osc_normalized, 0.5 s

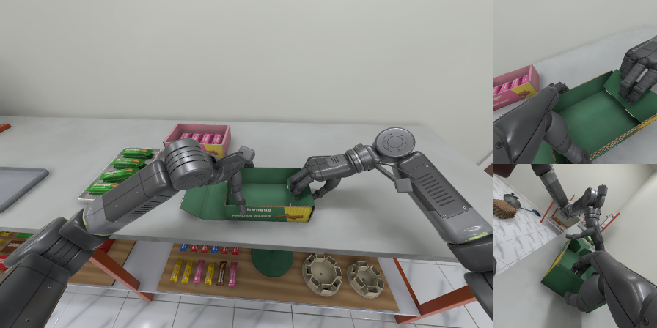R 533 -123 825, -3 35 -93, -7 93 36, 36, tips 15 22 125, 24 73 126, 6 73 125, -10 40 66, -22 39 60. L 539 30 832, -3 -40 -91, -100 7 0, 96, tips 18 34 108, 21 -129 108, 4 -127 111, -12 -130 105, -31 -124 84. Base. Head 4 28. Camera 203 6 1221, 75 6 -66, 7 -100 -2

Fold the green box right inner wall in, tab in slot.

[-0.008, 0.004, -0.096, 0.088, 0.004, 0.000, 0.31, 0.000, 0.000, 0.000, -0.001, -0.006, -0.001, -0.006, -0.003, 0.003, 0.000, 0.000, 0.000, 0.000, 0.000, 0.000, -0.002, -0.001, 0.002, 0.000, 0.000, 0.000, -1.00, -0.015, -0.015, 0.011, -0.003, 0.008, 0.008, 0.000, 0.000, 0.000, 0.000, 0.000, 0.000, 0.001, -0.009, -0.003, 0.000, 0.000, 0.000, 0.000, 0.000]
